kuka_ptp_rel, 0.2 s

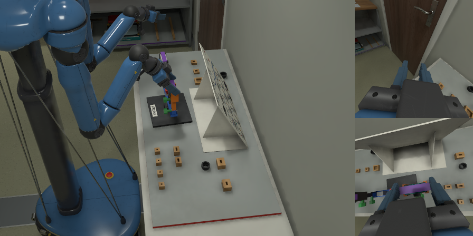R joints -36 -3 140 -16 -103 25, 422 -43 262, 59 11 -80, 8 -99 -8, 73. L joints 43 -10 127 0 -54 0, 423 532 244, 65 61 -45, 68 -73 0, 30. Torso joints 711. Base. Camera 266 -1349 1348, 9 71 -70, 99 -13 0

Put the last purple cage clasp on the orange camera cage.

R: PTP_REL {A1 -1.80, A2 0.57, A3 -1.08, A4 -2.98, A5 -0.67, A6 -0.62}
R: GRIP(62.2)
L: PTP_REL {A1 0.08, A2 0.06, A3 -0.10, A4 0.09, A5 0.02, A6 -0.07}
